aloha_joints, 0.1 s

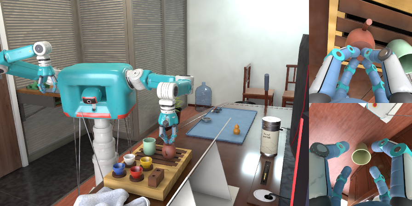R joints 105 56 -55 122 122 -101 20, 310 -137 280, -1 0 -100, 24 97 0, 51, tips 0 -32 123, 32 0 123, 0 32 123, -32 0 123. L joints 57 80 -42 80 -91 97 -28, 487 523 114, -1 0 -100, 76 -65 0, 7, tips 0 10 122, 10 0 123, 0 -10 123, -10 0 123. Torso joints 328. Base. Camera 1515 712 564, -94 -22 -26, -22 97 -3
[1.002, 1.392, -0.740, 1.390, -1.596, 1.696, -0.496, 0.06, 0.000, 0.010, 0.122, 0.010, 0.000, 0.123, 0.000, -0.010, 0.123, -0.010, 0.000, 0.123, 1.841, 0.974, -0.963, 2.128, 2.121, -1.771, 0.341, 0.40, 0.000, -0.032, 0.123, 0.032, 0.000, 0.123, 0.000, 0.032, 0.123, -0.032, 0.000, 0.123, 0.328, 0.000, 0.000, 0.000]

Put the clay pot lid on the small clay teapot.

[1.002, 1.392, -0.740, 1.391, -1.596, 1.696, -0.496, 0.00, 0.000, 0.004, 0.119, 0.000, 0.000, 0.118, 0.000, 0.001, 0.118, 0.000, 0.000, 0.118, 1.841, 0.974, -0.963, 2.128, 2.121, -1.771, 0.341, 0.41, 0.000, -0.032, 0.124, 0.032, 0.000, 0.123, 0.000, 0.032, 0.123, -0.032, 0.000, 0.123, 0.328, 0.000, 0.000, 0.000]
